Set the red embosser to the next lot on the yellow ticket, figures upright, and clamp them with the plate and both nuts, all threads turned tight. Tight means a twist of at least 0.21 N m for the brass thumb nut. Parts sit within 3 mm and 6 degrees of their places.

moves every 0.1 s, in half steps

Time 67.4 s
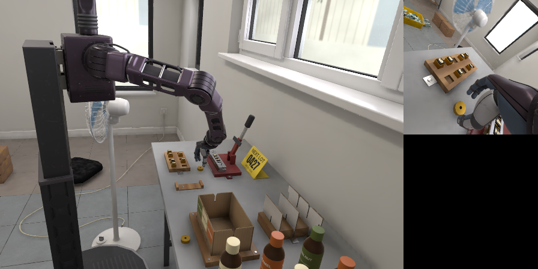C521 R508642526500600501455500589042t513512604i520567606m505567605r491534555l482533550e501548468

hold
hold
R497502501
R497514501498498499500
R498526499e494530500
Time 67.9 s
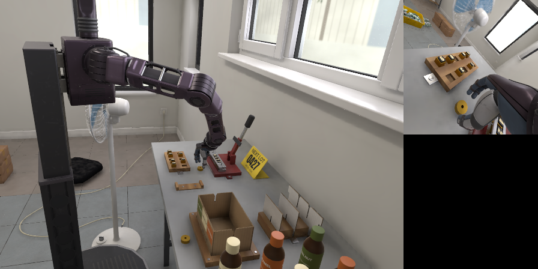C521 R508643526500600500455500589042t513512604i520567606m505567605r491534555l482533550e501549469

R497530501
R498524499
R497514501
hold
hold
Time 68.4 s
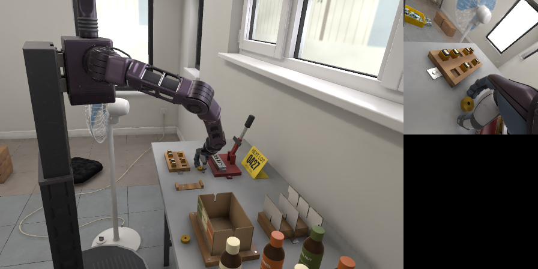C521 R508649526500600500455500589042t513512604i520567606m505567605r491534555l482533550e499555469

hold
Rt500505500i500495500m500496500
R497500501
Rt500505500i500494499m500496500
Rt500504500i500494499m500496500
Rt500504500i500495500m500496500
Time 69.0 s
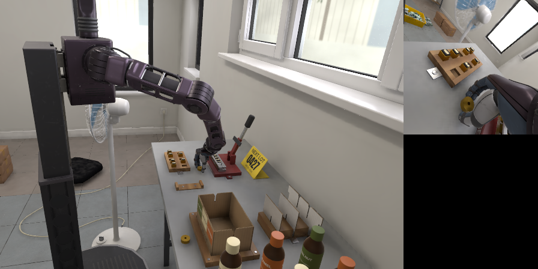C521 R508649526500600500455500589030t513518604i520559605m505561605r491534555l482533550e499555469

Rt500504500m500496500
Rt500504500i500496500m500496500
R496500500t500504500i500495500m500496500
R496500500502498501500t500499500i500499500m500496500
R497498501m500496500
